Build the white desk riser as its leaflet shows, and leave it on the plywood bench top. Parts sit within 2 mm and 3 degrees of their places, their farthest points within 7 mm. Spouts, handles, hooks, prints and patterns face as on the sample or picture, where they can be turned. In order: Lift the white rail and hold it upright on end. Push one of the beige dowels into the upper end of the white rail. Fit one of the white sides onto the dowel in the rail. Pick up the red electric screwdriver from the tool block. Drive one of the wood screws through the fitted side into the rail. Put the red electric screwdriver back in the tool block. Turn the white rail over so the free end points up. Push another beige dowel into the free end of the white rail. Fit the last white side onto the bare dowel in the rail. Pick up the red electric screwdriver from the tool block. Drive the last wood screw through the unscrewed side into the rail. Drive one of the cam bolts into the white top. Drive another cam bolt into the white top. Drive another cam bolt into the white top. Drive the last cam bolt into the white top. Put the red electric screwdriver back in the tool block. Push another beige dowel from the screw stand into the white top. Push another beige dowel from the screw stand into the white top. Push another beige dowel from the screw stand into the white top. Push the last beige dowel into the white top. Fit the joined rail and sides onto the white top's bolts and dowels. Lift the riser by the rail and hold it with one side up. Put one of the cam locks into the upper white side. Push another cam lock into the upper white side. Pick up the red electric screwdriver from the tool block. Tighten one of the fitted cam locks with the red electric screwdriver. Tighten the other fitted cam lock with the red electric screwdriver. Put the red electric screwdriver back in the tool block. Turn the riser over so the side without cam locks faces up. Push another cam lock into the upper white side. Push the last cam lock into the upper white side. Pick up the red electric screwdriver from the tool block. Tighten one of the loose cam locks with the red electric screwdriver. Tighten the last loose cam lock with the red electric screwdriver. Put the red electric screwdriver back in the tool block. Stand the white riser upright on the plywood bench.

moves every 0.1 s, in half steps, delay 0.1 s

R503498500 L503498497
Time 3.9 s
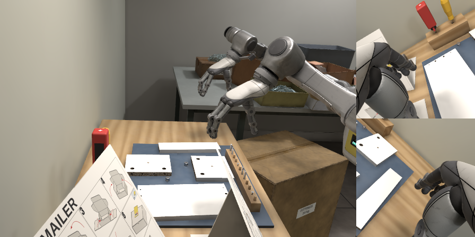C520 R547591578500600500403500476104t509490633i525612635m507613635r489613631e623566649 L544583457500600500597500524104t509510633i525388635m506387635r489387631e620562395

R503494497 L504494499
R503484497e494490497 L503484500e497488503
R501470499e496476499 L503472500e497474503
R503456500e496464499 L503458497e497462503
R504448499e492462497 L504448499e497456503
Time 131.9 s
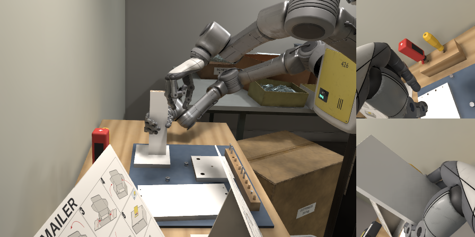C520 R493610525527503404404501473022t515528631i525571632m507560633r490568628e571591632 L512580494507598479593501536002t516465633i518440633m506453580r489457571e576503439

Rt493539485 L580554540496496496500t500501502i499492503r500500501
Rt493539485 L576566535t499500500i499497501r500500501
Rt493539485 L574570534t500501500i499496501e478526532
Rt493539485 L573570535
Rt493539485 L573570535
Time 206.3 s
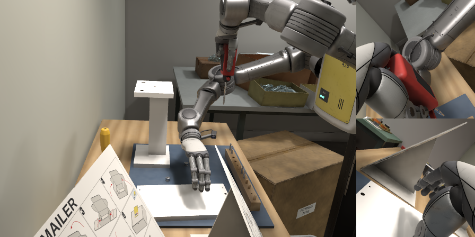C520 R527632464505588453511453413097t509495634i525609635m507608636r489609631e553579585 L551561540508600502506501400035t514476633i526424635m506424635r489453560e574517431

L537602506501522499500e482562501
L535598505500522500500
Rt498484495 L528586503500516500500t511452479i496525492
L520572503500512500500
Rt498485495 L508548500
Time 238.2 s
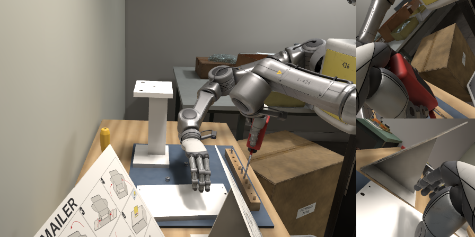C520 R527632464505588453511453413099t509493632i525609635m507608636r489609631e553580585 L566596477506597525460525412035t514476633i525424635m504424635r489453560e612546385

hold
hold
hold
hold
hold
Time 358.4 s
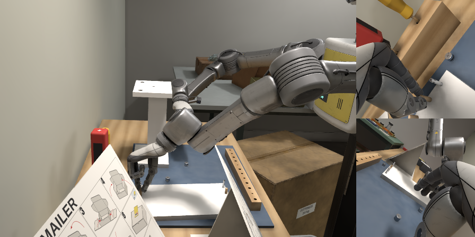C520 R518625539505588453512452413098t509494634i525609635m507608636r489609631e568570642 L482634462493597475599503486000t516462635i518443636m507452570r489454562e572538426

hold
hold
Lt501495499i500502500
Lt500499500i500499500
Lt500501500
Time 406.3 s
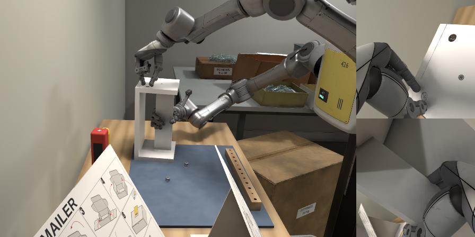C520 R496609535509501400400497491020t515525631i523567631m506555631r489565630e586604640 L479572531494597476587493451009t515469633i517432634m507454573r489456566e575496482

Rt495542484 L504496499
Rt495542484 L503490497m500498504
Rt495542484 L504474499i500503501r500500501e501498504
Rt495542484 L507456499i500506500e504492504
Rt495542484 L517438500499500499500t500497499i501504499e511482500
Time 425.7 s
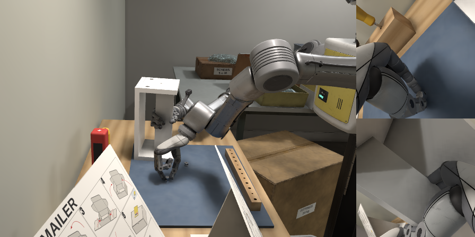C520 R496609535509501400400498491020t515525631i523567631m507555630r490565630e586604640 L501642492506597476599497513002t516463634i517437635m507452578r489457568e564537448

Rt494542484 Lm500500497r500500497
Rt494542484 Lt500493498i501507498m500500497r500499497
Rt494542484 Lt500493498m500500497r500499497
Rt494542484 L503494497
Rt494542484 L503486497t500493498m500500497r500499498
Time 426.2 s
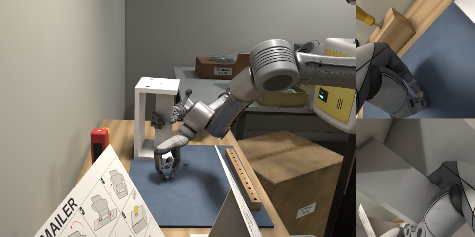C520 R496609535509501400400498491020t515525631i523567631m507555630r490565630e586604640 L502642492506597476599497513002t516462634i517437635m507452573r489456563e564537448

Rt494542484 L503472500
Rt494542484 L503454503500502500500e503470503
Rt494542484 L501434507499510499500e507450502
Rt494542484 L498418513497518500500e510440502
Rt494542484r499497500 L497406517496522499500t500493498m500500498r500499500e514434500
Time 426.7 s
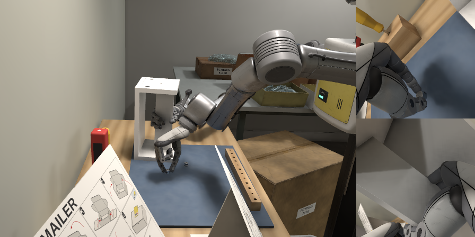C520 R496609535509501400400498491020t515525631i523567631m507555630r490565630e586604640 L501631494505597475600497508002t516462634i517437635m507452571r489455562e566526447

Rt494542484 L497398520496526499500e517432500
Rt494542484r500496499 L495394521496530499500e521430499
Rt494542484m499494498r500498499 L495392524497530497500e523432500
Rt494542484 L495392524497530497500e525436500
Rt494542484m499493497r500496499 L497392523499530499500e525440500
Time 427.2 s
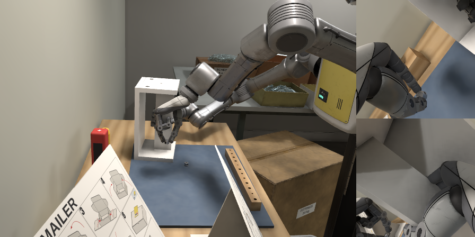C520 R496609535509501400400497491020t515525631i523567631m506555631r489565631e586604640 L499605500500596471599495483002t516462634i517437635m507452569r489454562e572507446

Rt494542484m500492496 L495394521499530499500e527444502
Rt494542484 L495394521499530499500e527446505
Rt494542484m499493497 L495394521500530497500
Rt494542484m499494499 L497394523500530497500
Rt494542484m499494498 L494404528500530497500
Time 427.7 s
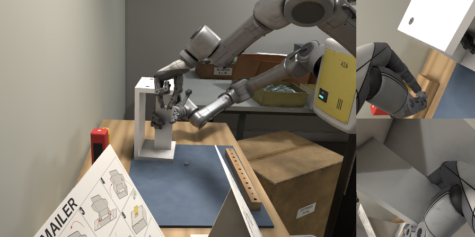C520 R496609535509501400400497491020t515525631i523567631m506555630r489565630e586604640 L497578506493595471590493457002t516462634i517437635m507452569r489454562e580493446

Rt494542484m500492497 L489418541500530497500
Rt494542484m499491496 L483444561501530499500e488500537
Rt494542484 L479470579501530499500e474518553
Rt494542484r500497500 L474488591503530500500e463536563
Rt494542484m500491495 L473498596504530499500e461548569
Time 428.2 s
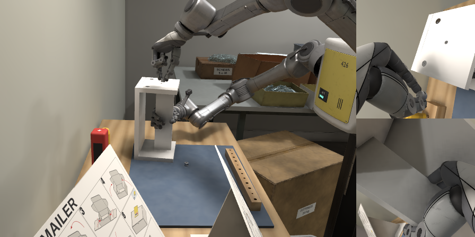C520 R496609535509501400400497491020t515525631i523567631m505555631r489564630e586604640 L493562521488596474575492435002t516462634i517437635m507452569r489454562e577494456

Rt494542484r500498500 L471498597506530500500t500492498e460554571
Rt494542484r500499500 L473498598506530500500e465558576
Rt494542484m501492497 L473500596506530503500e465564581
Rt494542484 L473502593506528503500e472570586
Rt494542484m501493498 L477508577506524503500e480564580
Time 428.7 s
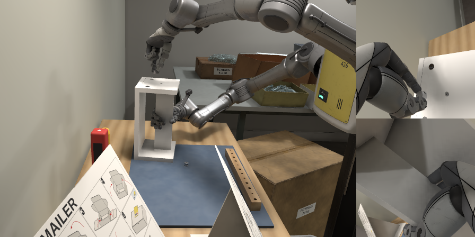C520 R496609535509501400400497491019t515525631i523567631m506554630r489566631e586604640 L484563548482597482555494417002t516462634i517436635m507452569r489454562e569508476

Rt494542484m500494498r500497499 L485516556506518503500
Rt494542484i499487497 L494518531504510501500
Rt494542484 L501516510501504501500
Rt494542484r500496499 L504510499
Rt493542484i500485496
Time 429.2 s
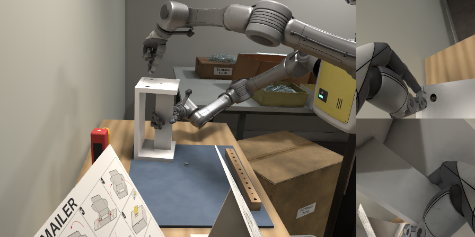C520 R496609535509501400400497491020t515525631i523567631m507555631r489566631e586604640 L481567559481597487545497411002t516462634i517436635m507452569r489454562e567515484

Rt493542484
Rt493542484r500497499
Rt493542484
Rt493542484
Rt493542484r500496499
Rt493542484 L507496496
Rt493542484
Rt493542484
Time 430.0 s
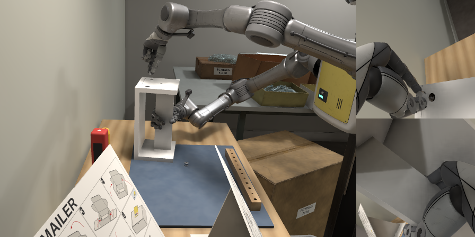C520 R496609535509501400400498491020t515525631i524567631m507555631r489565631e586604640 L481567559480597487545497411002t516462634i517436635m507452569r489454562e567515483

Rt493542484
Rt493542484
Rt493542484
Rt493542484 L506502497499500501500
Rt494542484 L507508499
Rt494542484 L506514500496500501500
Rt494542484 L506518500493500501500
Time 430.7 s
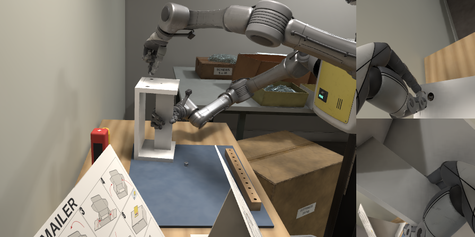C520 R496609535509501400400498491020t515525631i524567631m507555631r489565631e586604640 L481568559480597486545497411002t516462634i517436635m507452569r489454562e567515483

Rt494542484i498485496 L506516500494500503500
Rt494542484 L506510500
Rt494542484 L507506499
Rt494542484 L506506497
Rt494542484
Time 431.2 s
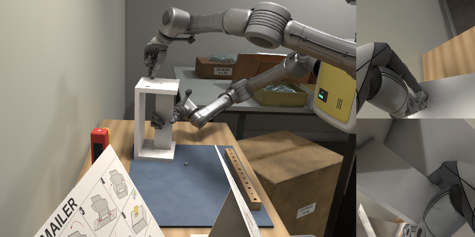C520 R496609535509501400400497491020t515525631i523567631m507555631r489565631e586604640 L481572559479596483546494411002t516462634i517436635m507452569r489454562e566516484

Rt494542484 L504504496
Rt493542484r501497499
Rt493542484 L503504497
Rt493542484
Rt493542484
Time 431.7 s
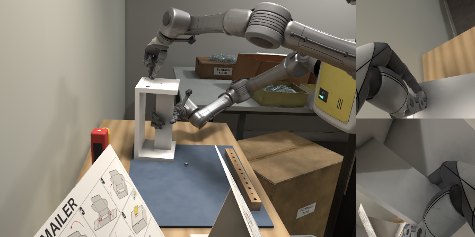C520 R496609535509501400400497491020t515525631i523567631m507555631r490565630e586604640 L481572559478596483546494411002t516462634i517437635m507452569r489454562e566516484

Rt493542484 Lt500494498i500504499
Rt493542484 L503502497t500498500i500501500
Rt493542484 L503500497t500501500i500499500
Rt493542484
Rt493542484 L504498496i500498500
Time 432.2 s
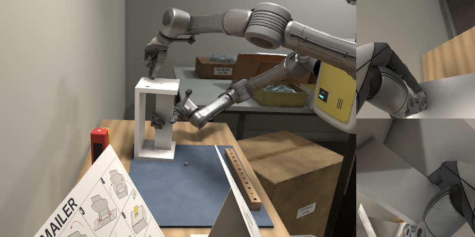C520 R496609535509501400400497491020t515525631i523567631m507555631r490565630e586604640 L481572559478596483546494411004t516465635i517437635m507452569r489454562e566516484

Rt493542484 Lt500500499
Rt494542484 Lt499503499i499495500
Rt494542484r500497500 L504498499t499505500i499493500m500501503r500501503
Rt494542484 Li499492500m500502505r500501505
Rt494542484 Lt500502500i499493500m500501508r500502507
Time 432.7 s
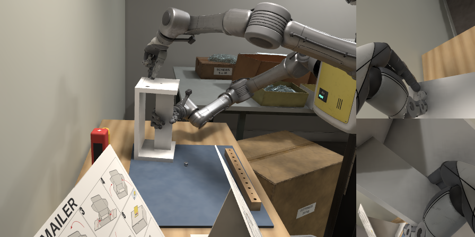C520 R496609535509501400400497491020t515525631i523567631m507555631r490565631e586604640 L481572559479596483546494411011t515469634i517431635m507453572r489455565e566516484

Rt494542484r500498500 Li499495501
Rt494542484 L506494497m500499505r500501504
Rt494542484 L506486497m500500502
Rt493542484r500498499 L506480494i500502500m500500502
Rt493542484 L510476485506500500500i500504499e500488486
